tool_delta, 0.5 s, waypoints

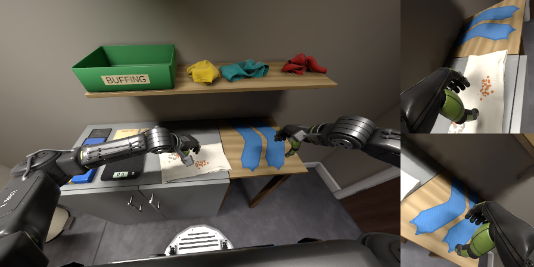R 329 431 317, -2 100 0, -9 0 100, 61, tips 15 9 125, 21 85 125, 4 85 125, -13 85 121, -27 88 109. L -43 499 315, -1 100 1, -65 0 -76, 52, tips 15 -13 125, 21 -80 125, 4 -81 126, -12 -80 122, -27 -82 109. Base. Camera 1380, 0 74 67, 100 0 0

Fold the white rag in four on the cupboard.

R499500499500500500499t500500500m500500500r500500500l500500500 L554404522501500551495t500498500i500502500m499503500r500502500l500501500 B500500500
